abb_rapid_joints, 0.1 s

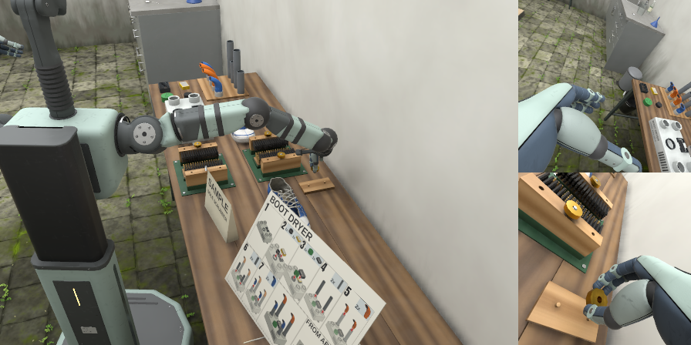R joints 146 72 -55 50 -49 -36 -45, 312 -710 90, 0 0 -100, 100 3 0, 21, tips 13 21 104, 20 53 105, 5 56 105, -8 34 51. L joints 153 77 73 105 72 -18 18, 479 311 449, 36 -84 -42, -77 -52 38, 81, tips 13 10 103, 18 -89 104, 3 -89 105, -11 -90 102. Torso joints 694. Base. Camera -941 -535 967, 81 1 -59, 2 -100 1
T_ROB_R: MoveAbsJ [145.6,72.4,-55.2,50.1,-48.9,-36.1,-45.3], vmax, fine, tool0;
T_ROB_R: g_MoveTo 20.8;
T_ROB_R: Set_thumb [12.9,21.2,104.3];
T_ROB_R: Set_index [19.9,53.1,105.2];
T_ROB_R: Set_middle [4.8,56.1,105.2];
T_ROB_R: Set_ring [-8.3,33.9,50.7];
T_ROB_L: MoveAbsJ [152.6,77.0,73.3,105.2,71.9,-18.5,18.0], vmax, fine, tool0;
T_ROB_L: g_MoveTo 80.6;
T_ROB_L: Set_thumb [12.6,10.3,103.3];
T_ROB_L: Set_index [17.8,-89.0,104.3];
T_ROB_L: Set_middle [3.4,-89.5,105.3];
T_ROB_L: Set_ring [-10.6,-90.1,102.1];
Set_torso [693.8];
Set_base [0.0,0.0,0.0];

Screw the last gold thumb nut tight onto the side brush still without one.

T_ROB_R: MoveAbsJ [151.9,74.2,-53.6,40.8,-56.9,-53.8,-47.0], vmax, fine, tool0;
T_ROB_R: g_MoveTo 5.6;
T_ROB_R: Set_thumb [13.9,37.2,100.3];
T_ROB_R: Set_index [18.9,46.0,103.3];
T_ROB_R: Set_middle [4.8,47.6,102.2];
T_ROB_R: Set_ring [-8.3,33.9,48.7];
